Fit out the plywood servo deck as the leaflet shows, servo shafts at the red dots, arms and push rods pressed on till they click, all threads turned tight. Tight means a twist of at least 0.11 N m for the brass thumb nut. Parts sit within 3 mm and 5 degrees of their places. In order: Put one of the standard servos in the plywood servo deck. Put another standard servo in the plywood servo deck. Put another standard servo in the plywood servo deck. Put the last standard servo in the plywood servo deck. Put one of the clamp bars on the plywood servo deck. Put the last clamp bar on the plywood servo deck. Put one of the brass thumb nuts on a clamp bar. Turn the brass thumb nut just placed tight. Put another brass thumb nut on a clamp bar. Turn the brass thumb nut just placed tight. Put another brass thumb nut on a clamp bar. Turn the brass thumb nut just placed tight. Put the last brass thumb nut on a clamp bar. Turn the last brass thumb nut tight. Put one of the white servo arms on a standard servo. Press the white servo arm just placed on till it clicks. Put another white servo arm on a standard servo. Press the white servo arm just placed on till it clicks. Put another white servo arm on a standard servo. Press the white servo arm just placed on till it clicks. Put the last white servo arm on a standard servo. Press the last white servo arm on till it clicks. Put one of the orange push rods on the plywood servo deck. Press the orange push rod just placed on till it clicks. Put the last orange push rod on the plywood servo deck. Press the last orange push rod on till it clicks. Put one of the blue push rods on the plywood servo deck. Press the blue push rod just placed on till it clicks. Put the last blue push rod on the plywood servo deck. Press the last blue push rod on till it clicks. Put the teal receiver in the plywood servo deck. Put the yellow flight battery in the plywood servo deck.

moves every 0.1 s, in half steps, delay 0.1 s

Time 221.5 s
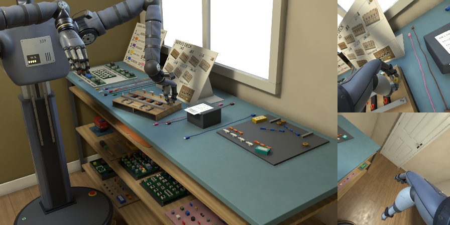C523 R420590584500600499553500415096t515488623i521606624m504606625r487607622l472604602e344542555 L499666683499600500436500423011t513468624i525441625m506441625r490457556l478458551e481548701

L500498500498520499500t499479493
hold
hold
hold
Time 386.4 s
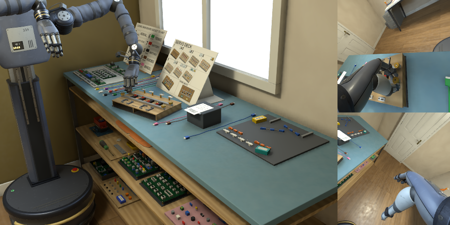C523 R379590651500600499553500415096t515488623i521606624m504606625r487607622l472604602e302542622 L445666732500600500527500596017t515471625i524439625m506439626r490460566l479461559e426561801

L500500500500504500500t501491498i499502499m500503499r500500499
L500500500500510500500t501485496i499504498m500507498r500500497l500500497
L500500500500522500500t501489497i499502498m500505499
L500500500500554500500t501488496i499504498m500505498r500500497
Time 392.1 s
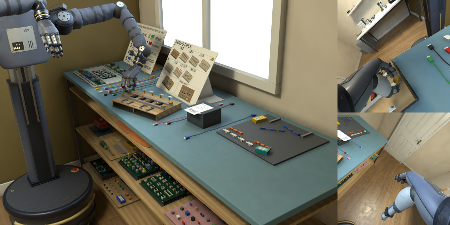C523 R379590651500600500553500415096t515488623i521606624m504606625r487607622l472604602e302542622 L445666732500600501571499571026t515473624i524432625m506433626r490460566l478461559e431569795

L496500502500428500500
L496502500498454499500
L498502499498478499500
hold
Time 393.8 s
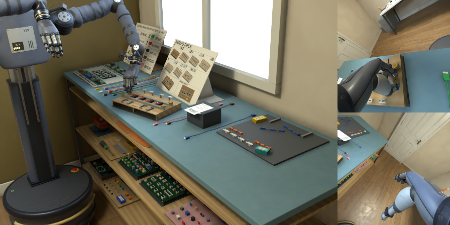C523 R379590651500600499553500415096t515488623i521606624m504606625r487607622l472604602e302542622 L445666732500600500538500592013t516468624i524439625m506440625r490460563l479461557e427562800

L498498499500584500500
L498498499500598500500r500500497
L498500499500602500500t501483495i498508498r500500497l500500498
L498498499502602501500t501483494i498508497l500500498
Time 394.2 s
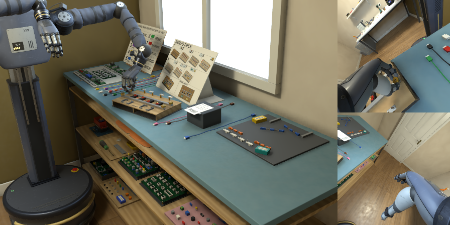C523 R379590651500600499553500415096t515488623i521606624m504606625r487607622l472604602e302542622 L445666732500600500579500561012t516468624i524439625m506441625r490460561l479460555e432569795

L500498500503602499500m500508497r500499497l500500498
L500500500501602498500l500499498
L500498500500602500500
L499498502502602501500t500485495r499499499e518526459
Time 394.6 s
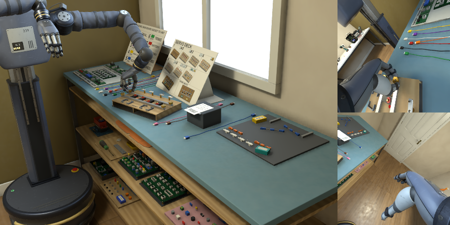C523 R379590650500600499553500415096t515488623i521606624m504606625r487607622l472604602e302542622 L445666732500600499598500481012t516467624i523439625m505441625r491459557l479459552e437580786

L499498502501602498500t500487496i499507498m500507497l500499499
L500498500501600498500t500486496r499498499
L500498500501600498500t500484495i499508497m500508496
L500500500501600498500t501483494
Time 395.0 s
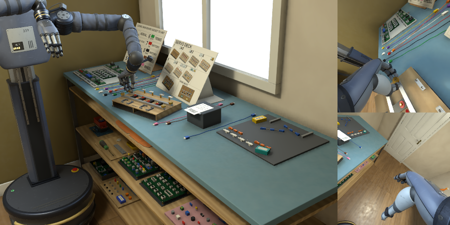C523 R379590650500600499553500415096t515488623i521606624m504606625r487607622l472604602e302542622 L444666732500600499558500419012t515468624i523439625m505441625r490458556l478458551e440585778

L502500501500600500500
L502498501500600500500
L502498501501602498500
L502498501501602498500
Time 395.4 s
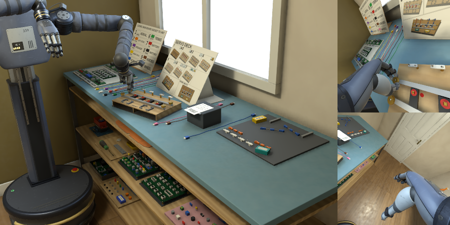C523 R379590650500600499553500415096t515488623i521606624m504606625r487607622l472604602e302542622 L444666732500600499487499401012t515468624i524440625m505441625r490457556l478458551e440586778

L502498501500600500500
L502498501500600500500
L502498501499600497500
L503498499498602499500
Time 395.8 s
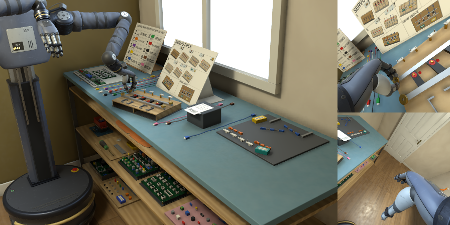C523 R379590651500600499553500415096t515488623i521606624m504606625r487607622l472604602e302542622 L444666732499600500423499437012t515468624i524440625m505441625r490457556l478458551e438582784

L503498499500598500500
L500498500500574500500
L501498498498546499500
L503498499498522499500
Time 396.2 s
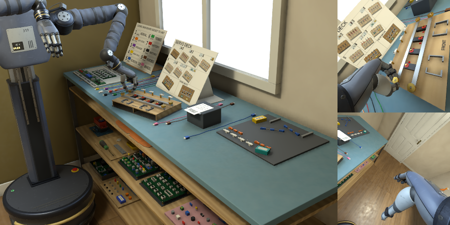C523 R379590651500600499553500415096t515488623i521606624m504606625r487607622l472604602e302542622 L444666732499600501400500493012t515468624i524440625m505441625r490457556l478458551e432572794

Lt500484495i499506498m501507497
Lt500482494i499507498
Lm500508497
L501498498t500486496i499505499m500506498
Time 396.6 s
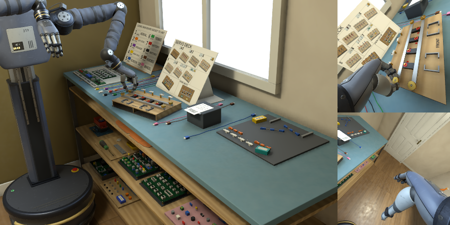C523 R379590651500600499553500415096t515488623i521606624m504606625r487607622l472604602e302542622 L444666732500600500400500500012t515468624i524440625m506441625r490457556l478458551e431570796

L501496498500496500500t500495499i499502499m500502499
L501496498500494500500t500501500i500499500m500499500
L498498499499484502500t500502500i500498500m500498500
L498498499500470500500t501503500i500496500m500497500
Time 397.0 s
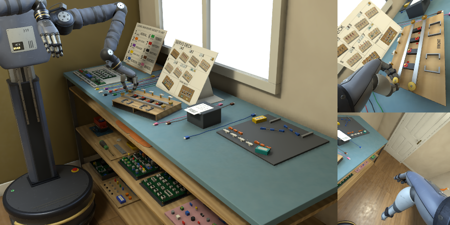C523 R379590651500600499553500415096t515488623i521606624m504606625r487607622l472604602e302542622 L445666732500600500400500497015t515470624i524439625m506440626r490457556l478458551e431570795

L499498497500440500500t501503500i500496500m500496500
L501500498500410500500
L500502500500396500500m500496500r500501502l500501502
L500502500500394500500t500501500i500499500r500501504l500501503
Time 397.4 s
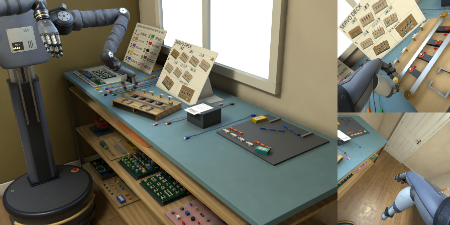C523 R379590651500600499553500415096t515488623i521606624m504606625r487607622l472604602e302542622 L445666732500600499414499449022t515473624i524435625m506435626r490457556l478458551e435577789

L500500500502394501500i500499500r501503505l501503504e521532450
L498500499502394501500i500499500r500501506l501502505
L500498500502394501500i500499500l500500503
L500500500502394501500r500500504l500500503
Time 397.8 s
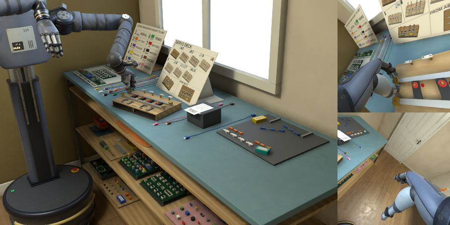C523 R379590651500600499553500415096t515488623i521606624m504606625r487607622l472604602e302542622 L445666732500600499475499403025t515473624i524434625m506433626r490460562l479461556e440585779

L500500500500396500500
L500500500500396500500r500500502
L502500501500396500500l500500502
L502500501500396500500r500500501
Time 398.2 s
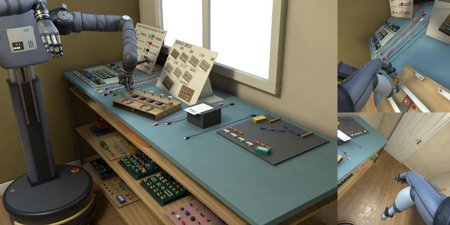C523 R379590651500600499553500415096t515488623i521606624m504606625r487607622l472604602e302542622 L445666732500600500551500414025t515474624i524433625m506433626r490460565l478461558e440586777

L501500503500396500500
L499500502497396501500
L499498502498394499500l501500500
L501498503498394499500
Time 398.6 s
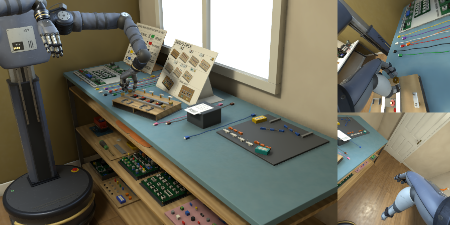C523 R379590650500600499553500415096t515488623i521606624m504606625r487607622l472604602e302542622 L445666732500600500597500474025t515474624i524433625m506433626r490460566l478461560e439583782

L501500503498396499500
L499500502498396499500
L499500502498396499500e468448549
L498500503498396499500
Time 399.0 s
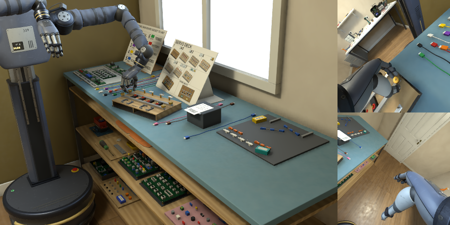C523 R379590651500600499553500415096t515488623i521606624m504606625r487607622l472604602e302542622 L445666732500600501587499550025t515474624i524433625m506433626r490460566l479461559e434573792

L496500502498396499500
L496500502498400499500
L496500502498424499500
L497502501498454499500
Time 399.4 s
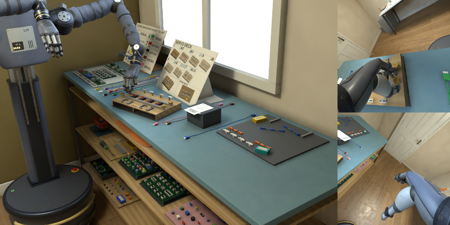C523 R379590651500600499553500415096t515488623i521606624m504606625r487607622l472604602e302542622 L445666732500600500530500595025t515474624i524433625m506433626r490460566l479461559e427562800

L497502498500480500500
L498500499500494500500
hold
hold
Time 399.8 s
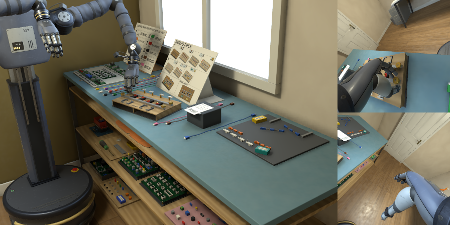C523 R379590650500600499553500415096t515488623i521606624m504606625r487607622l472604602e302542622 L445666732500600500516500599025t515474624i524433625m506433626r490460566l479461559e425560801

Lt500496500i500503500m500505499
Lt500495500i500504500m500506499
Lm500506500
Lt500495500i500504500m500505500
Lt500501500i500504500m500499500
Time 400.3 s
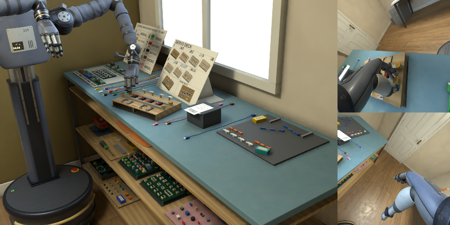C523 R379590651500600499553500415096t515488623i521606624m504606625r487607622l472604602e302542622 L445666732500600500516500599018t515470625i524437625m506438625r490460566l479461559e425560801

Lm500499500
Li500504500
Lt500490498i499502499m500505499r500500499
Lt501484496i499505498m500508497r500500497l500500497
Lt501487497i499503499m500506498
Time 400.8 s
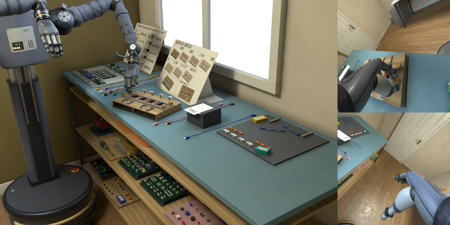C523 R379590650500600499553500415096t515488623i521606624m504606625r487607622l472604602e302542622 L445666732500600500516500599015t515470625i524440625m506439625r490460566l479461559e425560801

L500500500500502500500t501487496i499505498m499506497r500500497l501500497
L500500500500514500500t501485495i498506498m499507497r500500497l501499498
L498500499500532500500t501484495i498507498m499508497r500500497l501499498
L499500497500564500500i499508498m500508497r500500497l500500498e517532487
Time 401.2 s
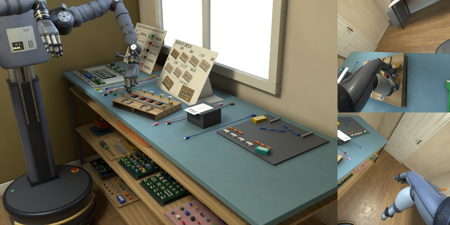C523 R379590651500600499553500415096t515488623i521606624m504606625r487607622l472604602e302542622 L445666732500600500523500597013t516468624i523439625m506440625r490460562l479460556e425560801

L499500497500594500500t500484495r500500497l500500498
L500500500500606500500t500482494i499508497m500508496l500500498
L500500500500610500500t501479493i498509497m500509496r500499497l500499498
L500500500500610500500t501478492i498510496m500511495l500499498
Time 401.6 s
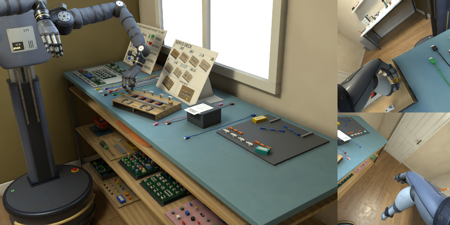C523 R379590651500600499553500415096t515488623i521606624m504606625r487607622l472604602e302542622 L445666732500600500579500562013t515468624i524440625m506440625r490460559l479460553e430568796

L500500500503610499500
L500500500503610499500r499499499l500499499
L500500500500610500500
L500500500500610500500
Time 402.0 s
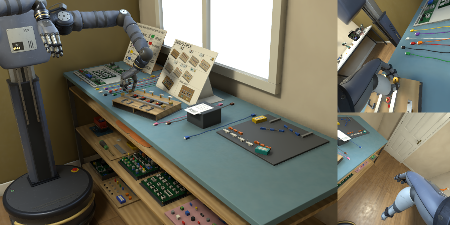C523 R379590650500600499553500415096t515488623i521606624m504606625r487607622l472604602e302542622 L445666732500600500599500485012t515468624i524440625m507440625r490459557l478459551e437579786

L500500500501610498500r500498499e515526460
L500500500501610498500
L500500500503608499500
L500500500503608499500
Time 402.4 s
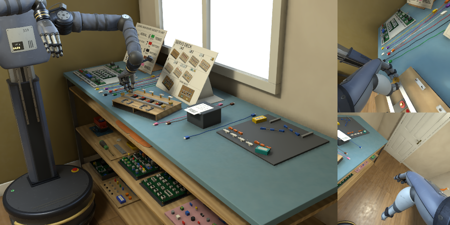C523 R379590650500600499553500415096t515488623i521606624m504606625r487607622l472604602e302542622 L444666732500600499556499417012t516468624i524440625m507440625r490457556l478458551e440585779

L502500501500608500500
L502500501500608500500t498485495i499506498m499507497
L502500501501604498500t497485495
L503500499501578498500t496482494i499508497m499507497
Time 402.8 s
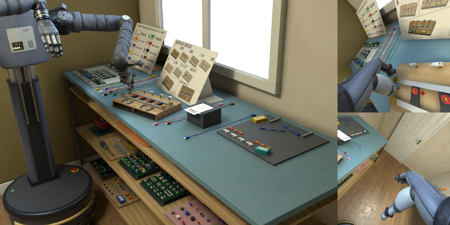C523 R379590651500600499553500415096t515488623i521606624m504606625r487607622l472604602e302542622 L444666732500600500480500402013t519468624i524439625m506441625r490457556l478458551e440586778

L500500500500548500500t495480493i498509497m500508497
L502500501500522500500t495478492i498510497m500509496
hold
Li498510496m500507496
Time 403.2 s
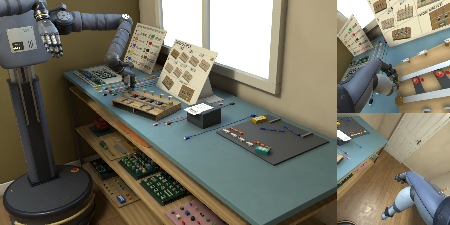C523 R379590651500600499553500415096t515488623i521606624m504606625r487607622l472604602e302542622 L444666732500600500450500413011t518467624i524440625m505442625r490457556l478458551e439585781

Lt495479492
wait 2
L502498501498512499500
L502498501498526499500
L503498499500530500500t494479492m501507497
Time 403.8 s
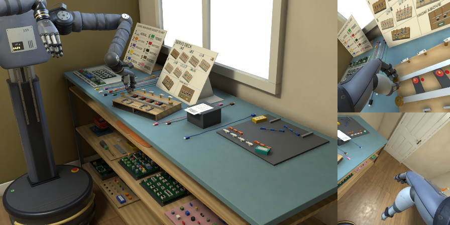C523 R379590650500600499553500415096t515488623i521606624m504606625r487607622l472604602e302542622 L444666732500600500447500415011t518467624i523440625m505442624r490457556l478458551e439584781

L503498499500528500500
L503498499500518500500
hold
hold
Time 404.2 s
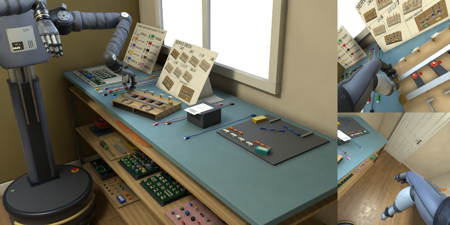C523 R379590651500600499553500415096t515488623i521606624m504606625r487607622l472604602e302542622 L444666732499600500432500426011t517467624i524439625m505442624r490457556l478458551e438583783

L504498500498512499500t493479492
L504498500498524499500
L503498499500530500500
L504498498500528500500
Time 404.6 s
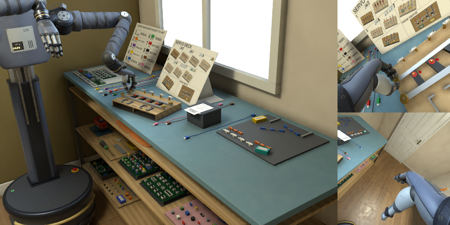C523 R379590650500600499553500415096t515488623i521606624m504606625r487607622l472604602e302542622 L444666732499600500426499433011t517467624i524439625m505442624r490457556l478458551e437582785

L505498499498518499500t492479492
hold
hold
L504498498500512500500
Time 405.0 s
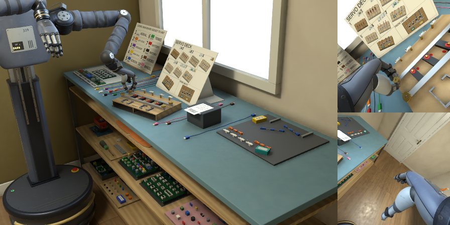C523 R379590651500600499553500415096t515488623i521606624m504606625r487607622l472604602e302542622 L444666732499600500417499444011t516467624i524439625m505443625r490457556l478458551e437580787

L504498498500526500500
L504498498498530499500
L504498498498528499500
L504498498498518499500t492479491m501506497
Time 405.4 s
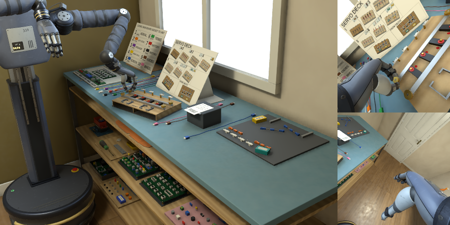C523 R379590651500600499553500415096t515488623i521606624m504606625r487607622l472604602e302542622 L444666732499600500410499456011t516467624i524439625m505443625r490457556l478458551e436578789

L505498496498508499500t496479492i498513496m501506497
Lt503482494i498514496
Lt513487496i498511497m499506497
Lm499507497
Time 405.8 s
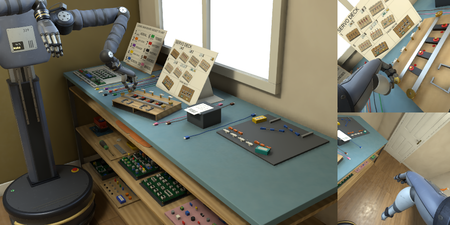C523 R379590651500600499553500415096t515488623i521606624m504606625r487607622l472604602e302542622 L445666733500600500407500464000t503456620i524441625m506445623r490457556l478458551e435576790

Lt513487496i498511496
hold
Lt510494499i499506498m500502499r500501502l500501501
Lt508508502i500497499m500492500r500502506l500501503
Lt510518504i500491500m501486501r500501506l501503506
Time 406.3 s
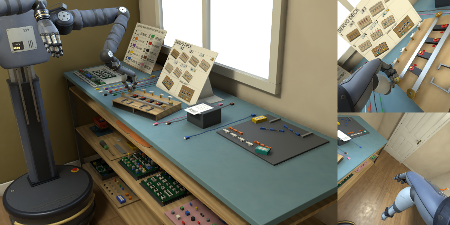C523 R379590651500600499553500415096t515488623i521606624m504606625r487607622l472604602e302542622 L444666733500600501407500464000t505457620i524440625m506445624r490458557l478459552e435576791

Lt510520504i500491500m501485501r500502508l501502507
Lt509518504i500492501r500501505
Lt507510501i500497500m500497500r500501503
Lt502502500r500500501
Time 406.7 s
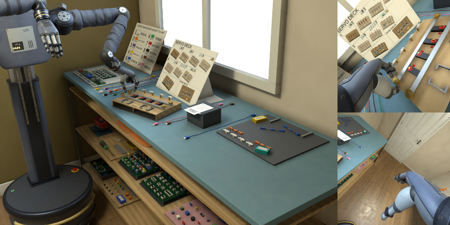C523 R379590650500600499553500415096t515488623i521606624m504606625r487607622l472604602e302542622 L445666732500600500407500464031t514477625i524430625m507430625r490460565l479461559e435576790

Lt500498500m500501501
hold
R500500500 L499500502
L500500500
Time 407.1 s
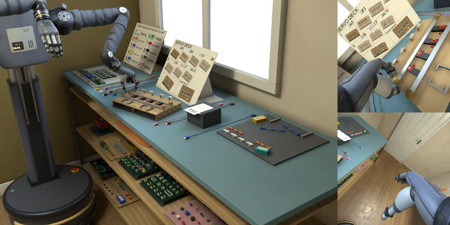C523 R379590651500600499553500415096t515488623i521606624m504606625r487607622l472604602e302542622 L445666732500600500407500464031t515477625i524430625m507431626r490460566l479461559e435576790

Lt500499500
hold
L500496500
L498490499
L498480499500498500500
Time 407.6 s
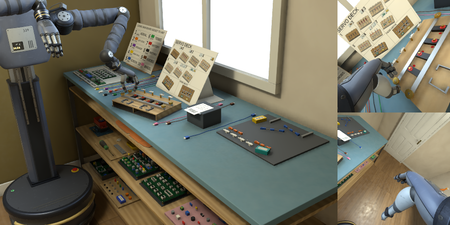C523 R379590651500600499553500415096t515488623i521606624m504606625r487607622l472604602e302542622 L445666732500600500407500464030t515476625i524430625m507431626r490460566l479461559e435576790

L497474498500494500500
L490472497500484500500
L485476493500472500500
L481486486500460500500
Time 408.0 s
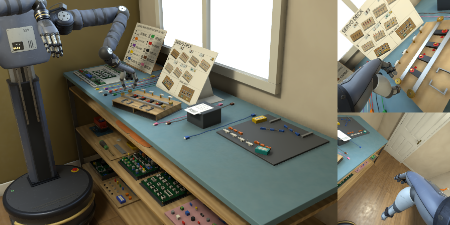C523 R379590651500600499553500415096t515488623i521606624m504606625r487607622l472604602e302542622 L444661732500600500409500458030t515476625i524430625m507431626r490460566l479461559e434575791

L477498484500452500500
L477502484500452500500
L479504488502456501500
L485502491502468501500e513516468
